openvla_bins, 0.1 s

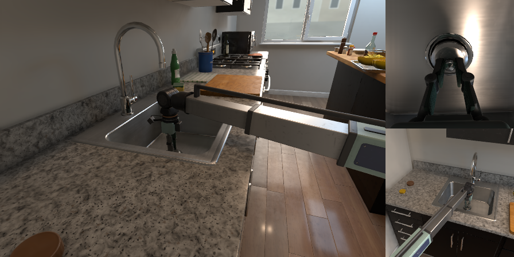R -90 85 925, 2 90 43, 32 -41 85, 19. Base. Camera 1254, -2 -90 -43

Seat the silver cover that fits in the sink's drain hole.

128 128 129 128 128 128 0 128 128 128
